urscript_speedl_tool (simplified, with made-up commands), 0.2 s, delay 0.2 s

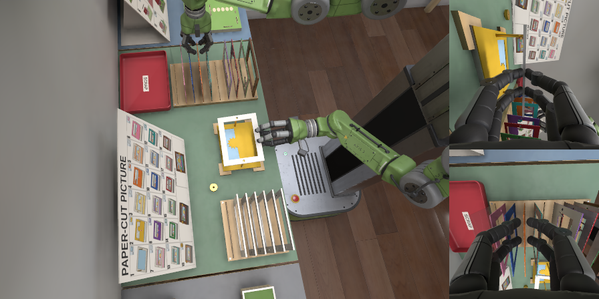R -55 795 664, 0 100 0, 99 0 14, 8, tips 18 -12 147, 18 12 147, -18 13 146, -18 -12 146. L 156 857 364, -98 12 -13, -12 -99 -1, 0, tips 18 6 146, 18 -7 146, -18 -7 146, -18 6 145. Base. Camera 941, 4 94 34, 100 -5 0

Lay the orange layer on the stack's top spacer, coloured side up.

right: speedl(in_tool([-0.001, 0.001, 0.003, 0.00, 0.00, 0.00]), a=5)
right: rq_move(255)
right: set_thumb([0.000, 0.010, 0.000])
right: set_index([0.000, -0.010, 0.000])
right: set_middle([0.000, -0.010, 0.000])
right: set_ring([0.000, 0.010, 0.000])
left: speedl(in_tool([0.001, -0.053, 0.016, 0.37, 0.00, 0.00]), a=5)
left: rq_move(255)
left: set_thumb([0.000, 0.000, 0.000])
left: set_index([0.000, 0.000, 0.000])
left: set_middle([0.000, 0.000, 0.000])
left: set_ring([0.000, 0.000, 0.000])
set_base([0.000, 0.000, 0.00])
